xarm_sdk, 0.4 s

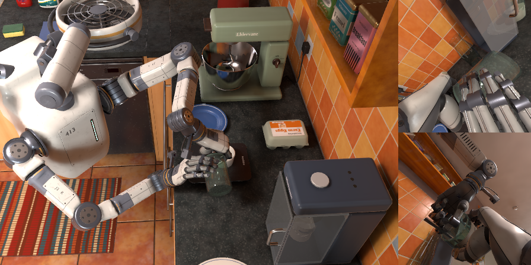R 496 196 150, 88 47 5, 0 -11 99, 66, tips 17 6 124, 21 88 125, 4 88 125, -13 88 122, -28 83 109. L 466 244 127, -4 9 -100, -76 -65 -3, 0, tips 18 -36 106, 19 -56 108, 5 -35 98, -10 -35 92, -21 -40 52. Camera 921 -368 1112, -44 50 -75, 75 66 1
right.set_servo_cartesian([496.0, 195.9, 150.5, 87.0, -5.8, 118.4])
right.set_gripper_position(588)
right.move_thumb(16.8, 6.3, 124.5)
right.move_index(20.8, 87.6, 125.3)
right.move_middle(3.9, 88.0, 125.3)
right.move_ring(-12.8, 88.0, 121.6)
right.move_little(-27.8, 83.4, 109.1)
left.set_servo_cartesian([465.8, 243.8, 127.1, -178.2, 5.3, -48.9])
left.set_gripper_position(0)
left.move_thumb(18.0, -35.7, 105.9)
left.move_index(19.0, -55.5, 108.4)
left.move_middle(5.5, -35.2, 98.4)
left.move_ring(-9.6, -34.9, 92.4)
left.move_little(-21.5, -40.3, 52.0)

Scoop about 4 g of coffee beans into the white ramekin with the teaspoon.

right.set_servo_cartesian([495.8, 195.9, 151.1, 86.9, -5.7, 118.5])
right.set_gripper_position(457)
right.move_thumb(17.4, 39.2, 119.4)
right.move_index(20.5, 70.5, 124.3)
right.move_middle(3.9, 79.4, 124.4)
right.move_ring(-11.9, 83.8, 121.6)
left.set_servo_cartesian([465.7, 243.6, 127.2, -178.2, 5.3, -48.9])
left.move_thumb(18.4, -41.7, 102.8)
left.move_index(19.7, -50.9, 105.7)
left.move_middle(5.5, -35.5, 99.0)
left.move_ring(-9.8, -34.6, 91.6)
left.move_little(-20.9, -40.3, 52.7)
